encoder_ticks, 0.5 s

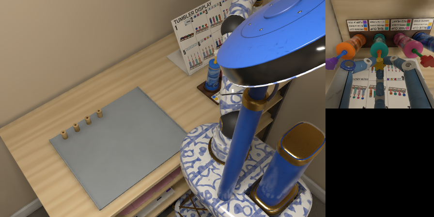R joints 36 52 -46 52 35 87 -129, 403 -485 1101, 0 0 -100, 52 85 0, 19, tips 0 -16 145, 15 8 146, -16 10 146. Torso joints 594. Base. Camera -293 605 2084, 48 -38 -79, -64 -77 -2
2455,2645,1520,2637,2449,3038,581,19,0,-16,145,15,8,146,-16,10,146,594,0,0,2048

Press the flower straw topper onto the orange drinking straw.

2452,2654,1527,2652,2450,3015,577,4,0,1,135,-12,-7,126,11,-6,127,593,0,0,2048
